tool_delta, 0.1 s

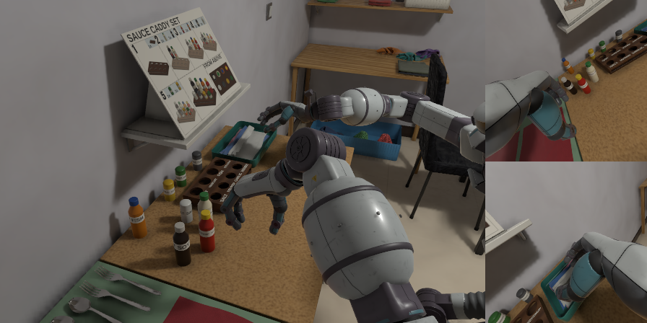R 89 614 1243, -84 52 -17, -20 0 98, 62, tips 21 17 153, 30 99 154, 6 99 154. L 32 555 617, 0 100 0, 94 0 -35, 61, tips 21 -17 153, 30 -99 155, 6 -99 155. Base. Camera 768, 0 53 85, 100 0 0

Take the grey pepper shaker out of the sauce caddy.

R500500501500500500499t500500500i500500500m500500500 L499500501500500500500t500500500i500500500m500500500 B507531500
